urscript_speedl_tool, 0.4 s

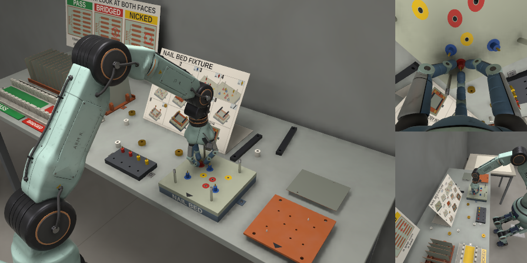R -19 792 995, 1 100 0, -98 1 18, 20, tips 0 -18 146, 15 9 146, -16 9 146. Base. Camera 853, -2 56 83, 100 4 0

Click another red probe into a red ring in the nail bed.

speedl(in_tool([-0.018, 0.107, -0.064, 0.00, 0.00, 0.02]), a=5)
rq_move(219)
set_thumb([0.000, 0.000, 0.000])
set_index([0.000, 0.000, 0.000])
set_middle([0.000, 0.000, 0.000])
set_base([0.000, 0.000, 0.000])
